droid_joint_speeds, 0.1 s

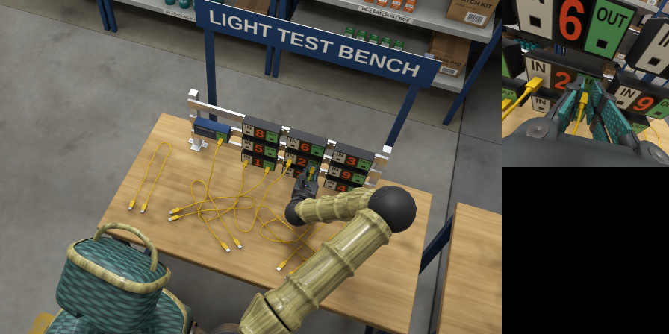R joints 115 44 17 112 -10 64 146, 819 -421 1029, 94 -19 -30, -20 -98 0, 15. Torso joints 821. Base. Camera -191 -265 2591, 54 4 -84, 11 -99 3

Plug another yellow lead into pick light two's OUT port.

[-0.02, -0.01, 0.01, -0.06, 0.00, -0.04, 0.01, 1.00, 0.000, 0.000, 0.000, 0.00]
